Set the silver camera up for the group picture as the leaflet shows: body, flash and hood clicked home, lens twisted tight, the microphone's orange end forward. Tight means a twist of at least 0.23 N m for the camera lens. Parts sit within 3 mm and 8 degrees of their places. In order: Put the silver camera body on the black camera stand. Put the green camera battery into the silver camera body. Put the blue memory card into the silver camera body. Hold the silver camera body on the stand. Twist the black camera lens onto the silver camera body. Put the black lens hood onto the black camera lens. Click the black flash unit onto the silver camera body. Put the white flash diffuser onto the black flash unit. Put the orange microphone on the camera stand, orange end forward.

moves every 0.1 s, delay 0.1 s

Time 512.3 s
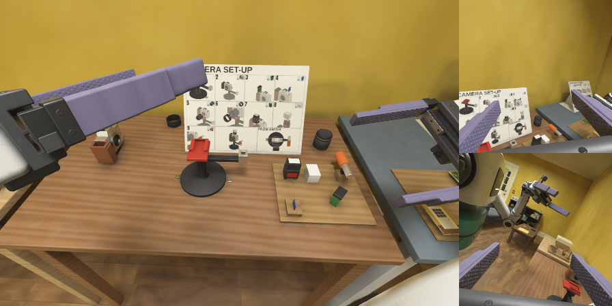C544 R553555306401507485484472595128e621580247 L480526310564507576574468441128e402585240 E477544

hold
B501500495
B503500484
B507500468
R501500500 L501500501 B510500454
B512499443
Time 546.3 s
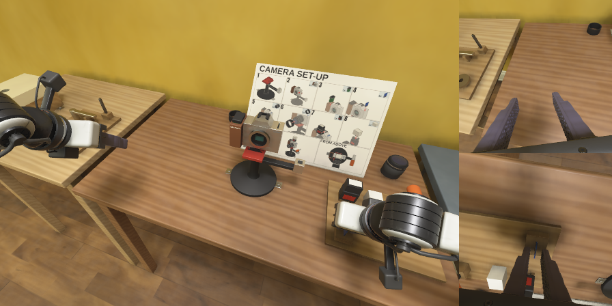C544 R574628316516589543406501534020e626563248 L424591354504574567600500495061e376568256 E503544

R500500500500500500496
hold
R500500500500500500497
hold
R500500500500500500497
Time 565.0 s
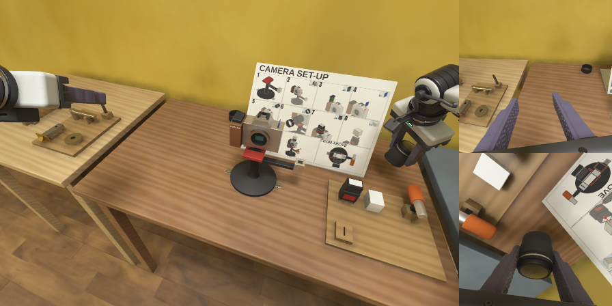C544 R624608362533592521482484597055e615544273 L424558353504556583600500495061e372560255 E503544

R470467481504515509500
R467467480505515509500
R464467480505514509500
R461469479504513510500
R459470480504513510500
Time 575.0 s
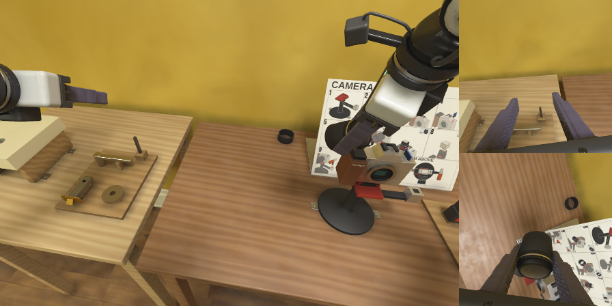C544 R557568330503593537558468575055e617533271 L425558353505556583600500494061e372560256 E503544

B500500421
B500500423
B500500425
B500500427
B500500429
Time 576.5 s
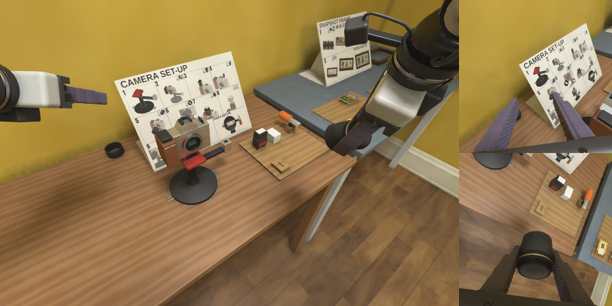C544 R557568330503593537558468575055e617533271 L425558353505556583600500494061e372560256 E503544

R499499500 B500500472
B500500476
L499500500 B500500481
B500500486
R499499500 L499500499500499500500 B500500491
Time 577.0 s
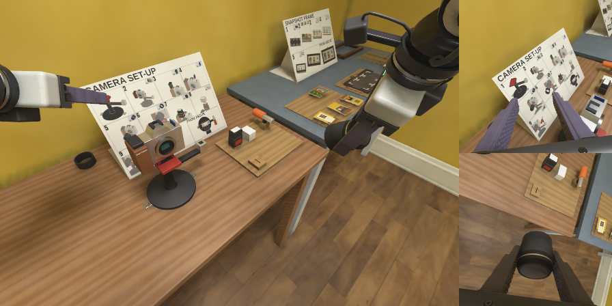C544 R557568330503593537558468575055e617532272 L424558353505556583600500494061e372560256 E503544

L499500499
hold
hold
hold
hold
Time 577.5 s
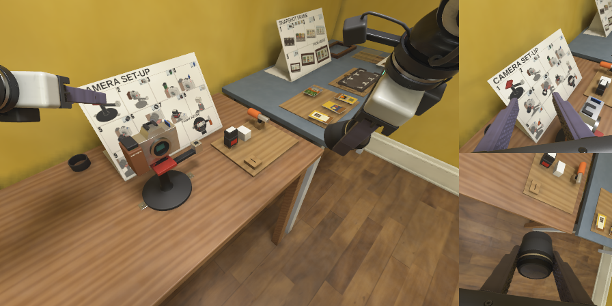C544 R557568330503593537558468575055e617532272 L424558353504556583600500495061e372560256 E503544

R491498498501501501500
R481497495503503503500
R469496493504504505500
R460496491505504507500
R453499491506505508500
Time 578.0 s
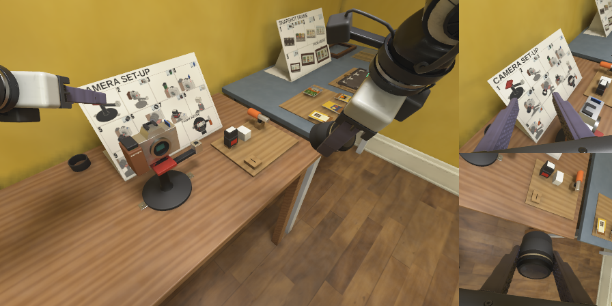C544 R547566328499591541564468570055e614532275 L424558353504556583600500495061e372560256 E503544

R450502492506505509500
R449506494507504510500
R449509495507503510500
R450512497506502510500
R451514499506501510500
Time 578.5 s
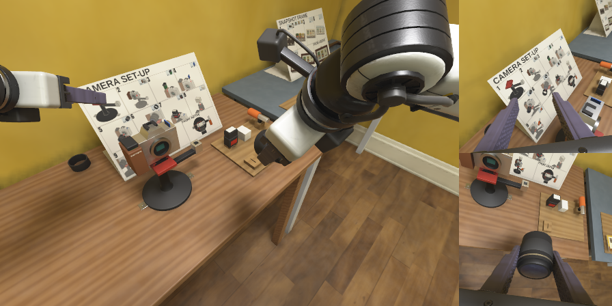C544 R519570325488584553574472561055e600535285 L424558353504556583600500495061e372560256 E503544

R451517501506500511500
R452520503507500511500
R454523505506499512500
R455524508506497513500
R457524511506495514500
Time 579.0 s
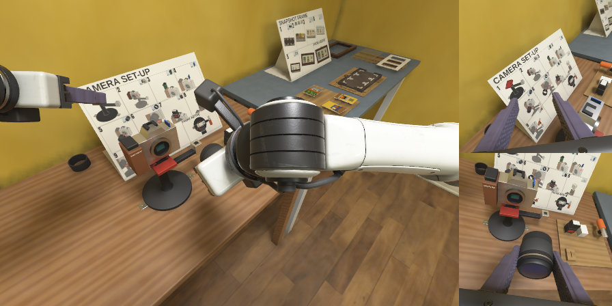C544 R492581326471573562579482558055e585546292 L424558353504556583600500495061e372560256 E503544

R459524513505494514500e494528495
R464520515504493515500e500524493
R470515516503492514500e504524491
R479509516502493511500e503517493
R486502514502496507500e501508497
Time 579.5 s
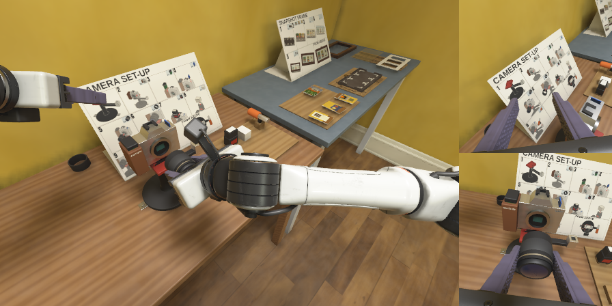C544 R471592334446558561574498567055e582561289 L424558353504556583600500495061e372560256 E503544

R493500509501498503500
hold
hold
hold
hold
R493500508
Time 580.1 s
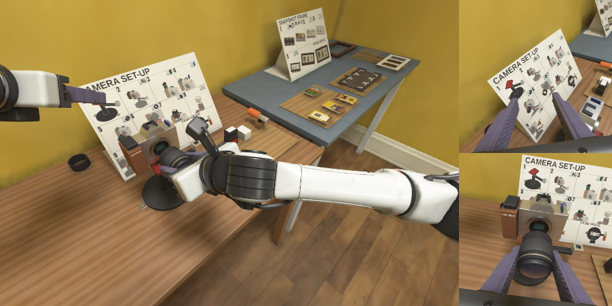C544 R468592337442555560573501569055e582562288 L424558353504556583600500495061e372560256 E503544

R487500516
R487500515
R491499510
R494498507
R495499505500500501500
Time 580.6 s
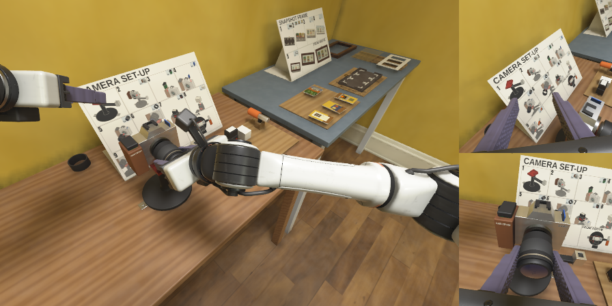C544 R463592343442555560573501569055e576562290 L424558353504556583600500495061e372560256 E503544

R496499504498500504500
R497499503495500507500
R498500502492500510500
R498500502489500512500
R498500502488500513500
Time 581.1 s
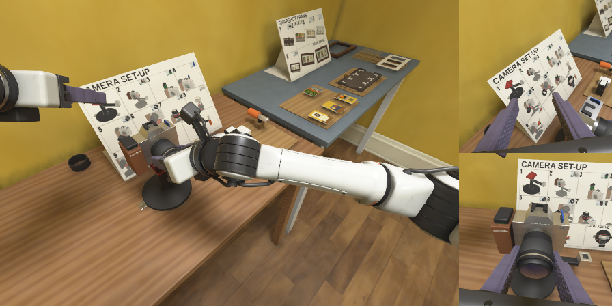C544 R461592344437554556572513568055e576563290 L424558353504556583600500495061e372560256 E503544

R498500502488500513500e509505495
R498500502488500513500
R498500502488500513500
R498500502489500513500
R498500502489500513500
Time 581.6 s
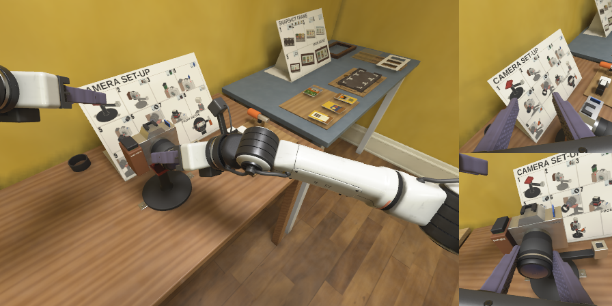C544 R461592344424549543564546561055e581567287 L424558353504556583600500495061e372560256 E503544

R498500502488500513500
R499500502488500513500e505501498
R499500502488500513500
R499500502488500513500
R499500502488500513500
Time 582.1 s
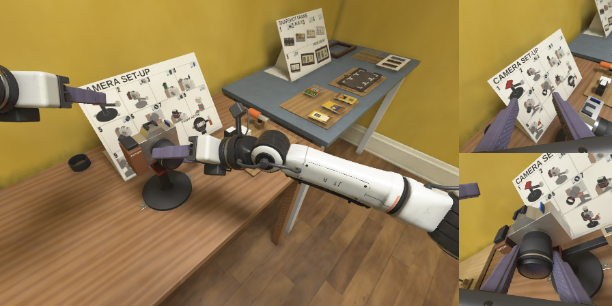C544 R460592343413537533549573547055e585569285 L424558353504556583600500495061e372560256 E503544

R499500503489500513500
R499500503489500512500
R499500503489500512500
R499500503488500513500
R500500503488500513500
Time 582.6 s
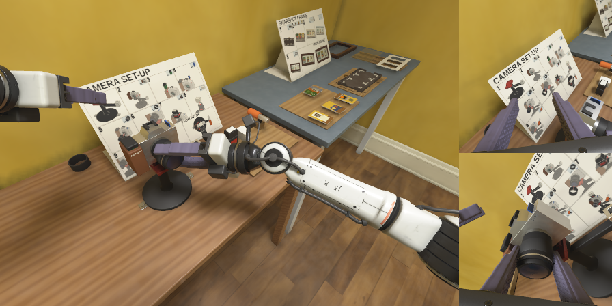C544 R460591343406522526529592528055e583579279 L424558353504556583600500495061e372560256 E503544

R500500503488500513500
R500500503488500514500
R500500503487500514500
R500500503488500513500
R500501503488500512500
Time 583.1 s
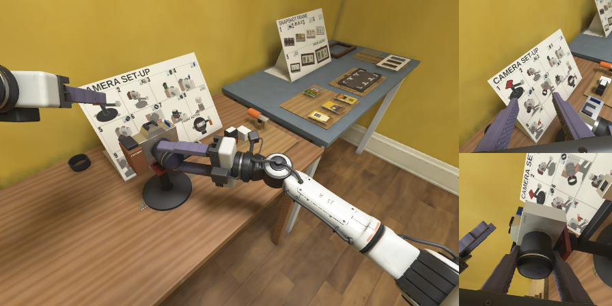C544 R460590343403503523505600505055e576590272 L424558353504556583600500495061e372560256 E503544

R500501503490500511500
R500501502492500509500
hold
hold
R500502501498500502511
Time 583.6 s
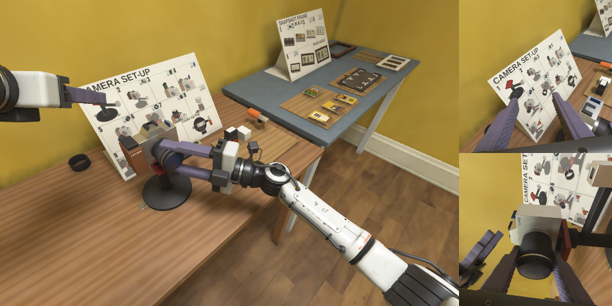C544 R460590343403494524492599493056e572594268 L424558353504556583600500495061e372560256 E503544

R499502500499500501500
hold
hold
hold
R500500499500500500500
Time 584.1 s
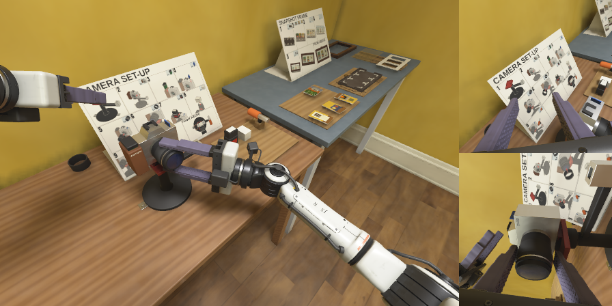C544 R460590343403494524492599493067e572594268 L424558353504556583600500495061e372560256 E503544

hold
hold
hold
R511501497 L497502500498499507519
R523501494 L494503500497498513500
R534502492 L493505500496499515500
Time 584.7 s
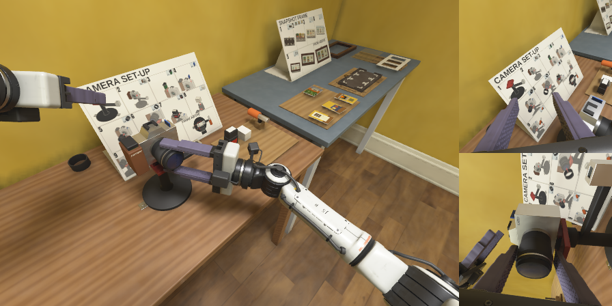C544 R462590342403494524492599493067e574595267 L424558353501557582600504496061e373559257 E503544

R541500490 L489508499494499516500
R542490488 L485510499493501516500
R539479486 L483511500492502516500
R533468485 L480513500491503515500
R528462485 L479515500491505514500
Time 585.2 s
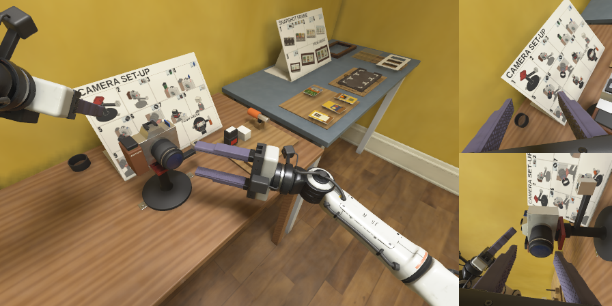C544 R483586336403494524492599493067e592593259 L417563353483563576594534493080e375557263 E503544

R524459485 L478516501491506513500
R522457484 L477517501491506512500
R521456484 L476516501491507512500
R520456484 L477517501490508511500
R519456484 L477518501490509511500
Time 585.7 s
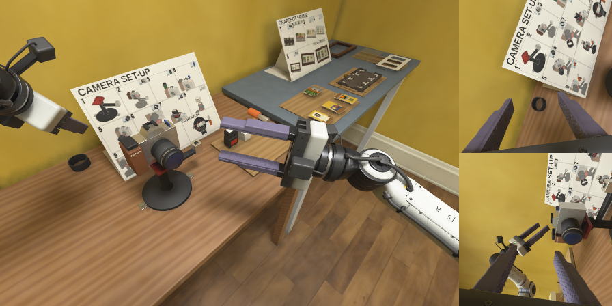C544 R497563327403494524492599493067e610582255 L404572353474571566581553475080e372554260 E503544

R519456483 L476518501491510511500
R519456482 L477517502491511510500
R519457482 L478517502491510509500
R520458481 L482514501493509507500
R520459480 L487510501495507505500
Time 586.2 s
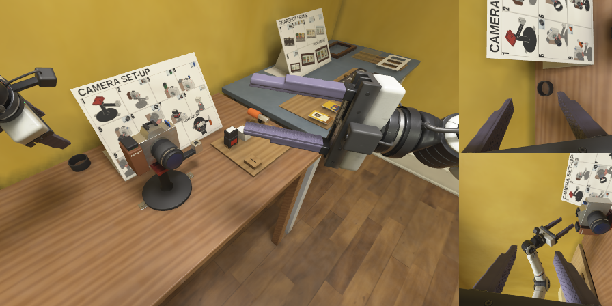C544 R508539318403494524492599493067e623566251 L391581354472576558562561450080e370551256 E503544

R520460478 L493505500497504503500
R520463478
R519472480 L500500500
R515481484
R507490491
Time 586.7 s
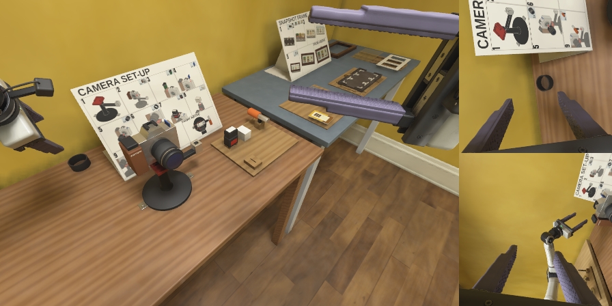C544 R519519306403495524493599493067e632553241 L387584354472578556555561443080e369551254 E503544

hold
R500500501
hold
B499500499
B493500489
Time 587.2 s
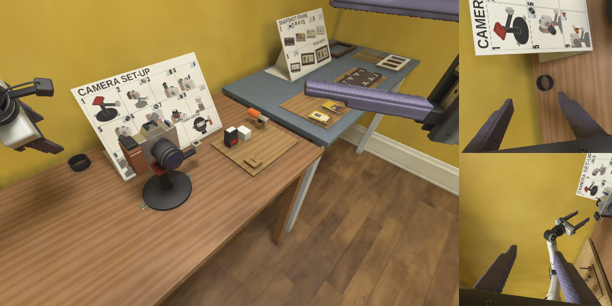C544 R521516304403494524492599493067e633552238 L387584354472578556555561443080e369551254 E503544

B483500472
R501499498 L501498499 B475501459
L502498499 B473501456
R500500499 B478501465
B489500482
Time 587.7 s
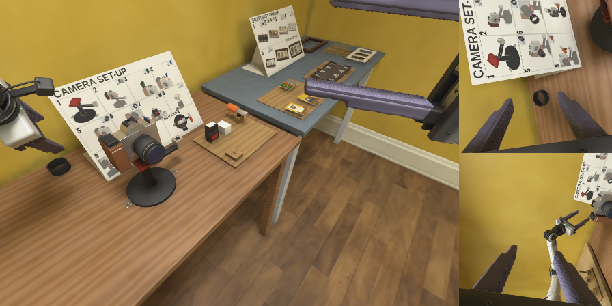C544 R521516304403494524492599493067e633552239 L388584355472578556555561443080e369551255 E503544

L498501500
R499501503
hold
hold
hold
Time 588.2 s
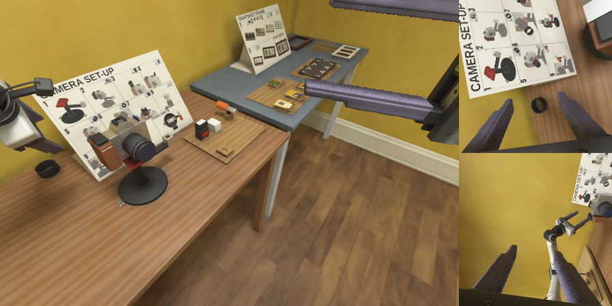C544 R521516304403494524492599493067e633552238 L388584354472578556555561443080e369551254 E503544

hold
L492507501497505503500
L484513502493510507500
L480516502492512509500
L480516503492513509500
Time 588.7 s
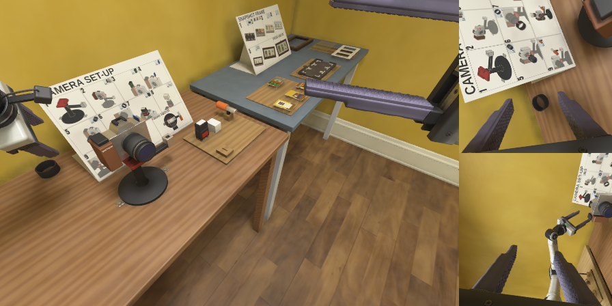C544 R521516304403494524492599493067e633552238 L383588355472580553545560434080e369550254 E503544

L480516502492514509500
L481516502492514509500
L483516503492514508500
L484515503493515508500
L484514503494515509500
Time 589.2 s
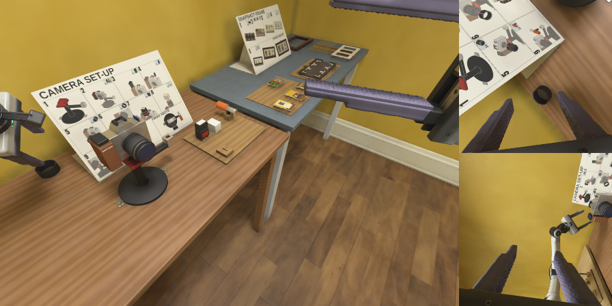C544 R521516304403494524492599493067e633552238 L372597356472583548514553417080e368550253 E503544

L484514502494515509500
L486514503494515508500
L486514503494515508500
L487514503494515508500
L488513503494515508500
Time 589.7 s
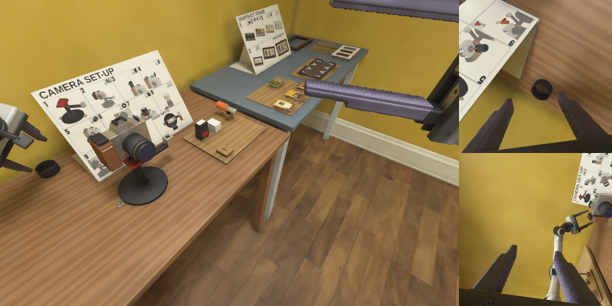C544 R521516304403494524492599493067e633552238 L364605358472584547481543412080e368550253 E503544

L488511503495515508500
L489511503496516508500
L489512503496516508500
L490511504496516509500
L492511504496516509500
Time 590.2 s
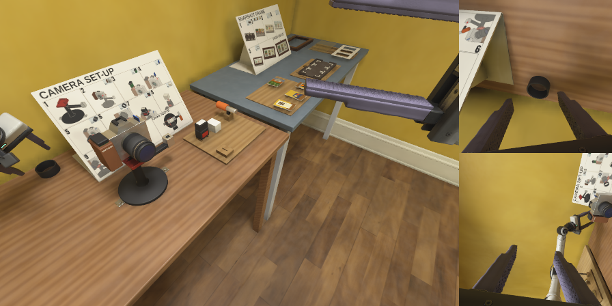C544 R521516304403494524492599493067e633552238 L358612360473584547449529419080e369551253 E503544

L492510504496516508500
L492510504497516507500
L493509504498516508500
L494509504497516508500
L495509505497516508500
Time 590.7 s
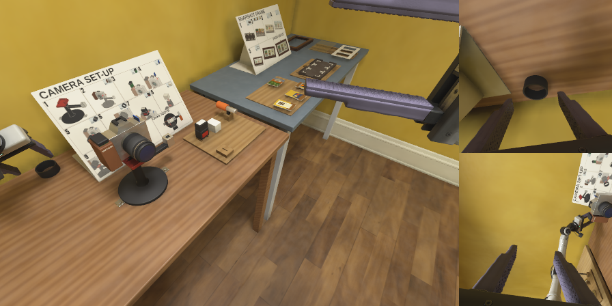C544 R521516304403494524492599493067e633552238 L353618362475583550422514438080e369552254 E503544

L496508505498516508500
L497508504499515507500
L497506504499512506500
L498504503499508504500
L499501501500504502500
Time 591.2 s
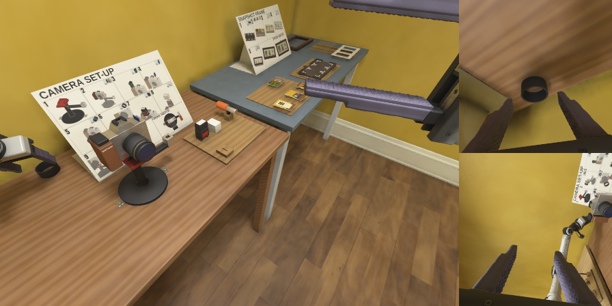C544 R521516304403494524492599493067e633552238 L351622364479582553408501461080e370554255 E503544

hold
L500500500
hold
hold
hold
L498510507
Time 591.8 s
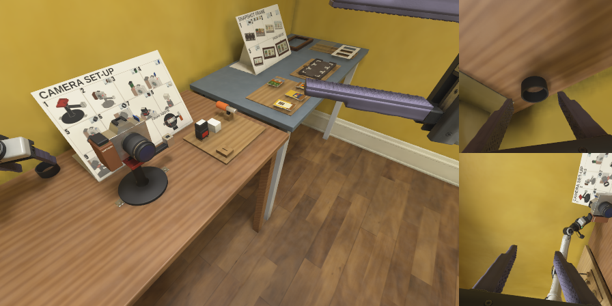C544 R521516304403494524492599493067e633552238 L351622365479582554407500463080e370554254 E503544

L497519513
L497523515500501500500
L495520514
L496515510500500500500
L498510506500500500460
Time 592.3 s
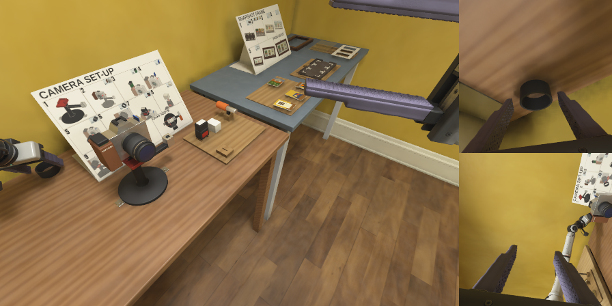C544 R521516304403494524492599493067e633552238 L350631371480582554407500464080e375559262 E503544

L498505503500500500460
L499502502500499500460
L499500501501499500460
L500500500500500500460
L500500500500500500490
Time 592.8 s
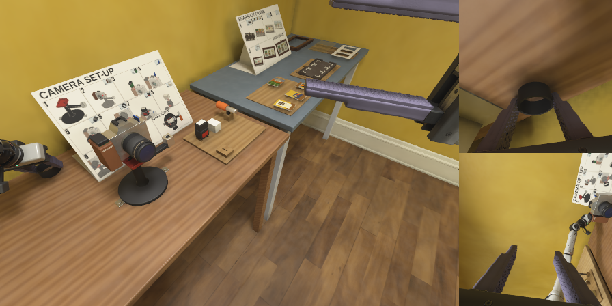C544 R521516304403494524492599493067e633552238 L349634373480582554407501464058e378561265 E503544

L500500500500500500490
L499500500500500500490
hold
hold
hold
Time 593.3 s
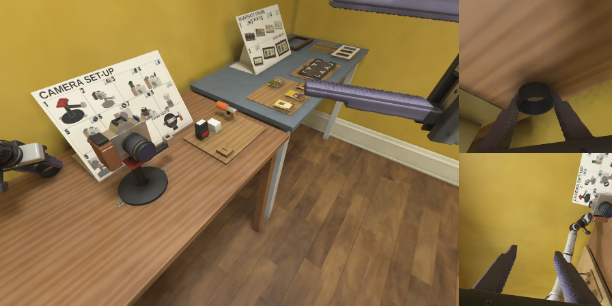C544 R521516304403494524492599493067e633552238 L349634373480582554407501464058e378561265 E503544

hold
L502492498498497498500
L503484496496493495500
L506481492494490492500
L511482489492488490500
L515481484492488490500
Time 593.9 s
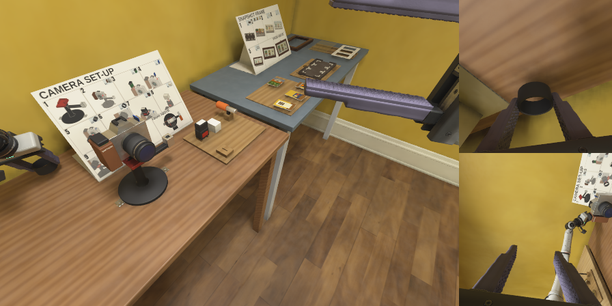C544 R521516304403494524492599493067e633552238 L351627370481587546412506453058e377558266 E503544

L519480481492488490500
L523480478492488489500
L526479475492487489500
L530479473492487490500
L533478472492488489500
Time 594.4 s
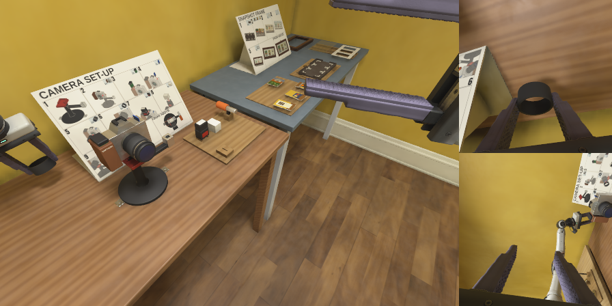C544 R521516304403494524492599493067e633552238 L363616358490595529428513431058e374553264 E503544

L537478471491488489500
L540479470491488489500
L542480470492488489500
L543481471492488489500
L543482472492489490500
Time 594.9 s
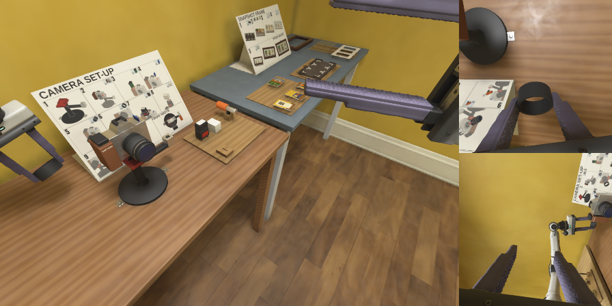C544 R521516304403494523492599493067e633552238 L384604342504599514449514415058e371549260 E503544

L545483473492489490500
L547484474492489490500
L547485475493489490500
L548486477493489490500
L549488478493489490500
